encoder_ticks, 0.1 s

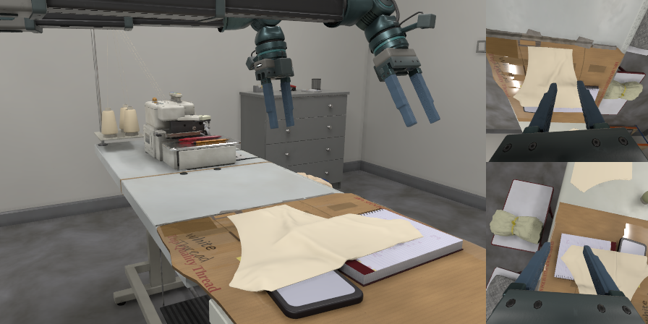R joints -3 225 228 -32 -88 -93, 921 -248 234, 7 -53 -85, -99 -12 -1, 62. L joints -9 151 167 13 -85 -70, 772 -2 204, 5 -23 -97, 98 19 0, 38. Torso joints 705. Camera 293 -759 335, 44 87 -24, 89 -45 0
2011,225,228,1681,1052,990,62,1941,151,167,2194,1081,1247,38,705

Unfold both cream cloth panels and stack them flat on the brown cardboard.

done
